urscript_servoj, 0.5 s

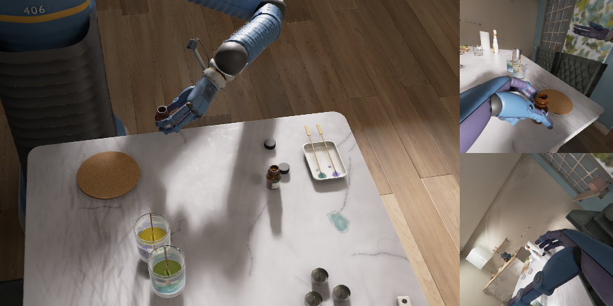R joints 61 43 -37 122 24 -41 135, 766 -92 357, 38 92 9, 92 -39 1, 116, tips 15 -27 139, 23 111 142, 6 111 142, -11 111 137. L joints -6 60 19 134 97 -49 34, 506 309 92, -5 -81 -58, -99 14 -10, 40, tips 15 -17 145, 24 -71 142, 6 -72 142, -9 -36 58. Torso joints 218. Camera 1699 231 1243, -66 14 -73, 19 98 2
servoj([1.0674, 0.7576, -0.6456, 2.1361, 0.4216, -0.7225, 2.3477]) # right
rq_move(0) # right
set_thumb([0.015, -0.027, 0.139]) # right
set_index([0.023, 0.111, 0.142]) # right
set_middle([0.006, 0.111, 0.142]) # right
set_ring([-0.011, 0.111, 0.137]) # right
servoj([-0.1014, 1.0514, 0.3394, 2.3348, 1.6877, -0.8582, 0.5945]) # left
rq_move(168) # left
set_thumb([0.015, -0.017, 0.145]) # left
set_index([0.024, -0.071, 0.142]) # left
set_middle([0.006, -0.072, 0.142]) # left
set_ring([-0.009, -0.036, 0.058]) # left
set_torso([0.218])

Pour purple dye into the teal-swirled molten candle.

servoj([1.0652, 0.7570, -0.6461, 2.1353, 0.4202, -0.7212, 2.3478]) # right
servoj([0.0437, 0.9267, 0.3028, 2.3081, 1.6020, -1.0165, 0.6303]) # left
rq_move(201) # left
set_thumb([0.016, -0.024, 0.145]) # left
set_index([0.023, -0.065, 0.140]) # left
set_middle([0.006, -0.066, 0.140]) # left
set_ring([-0.009, -0.035, 0.059]) # left
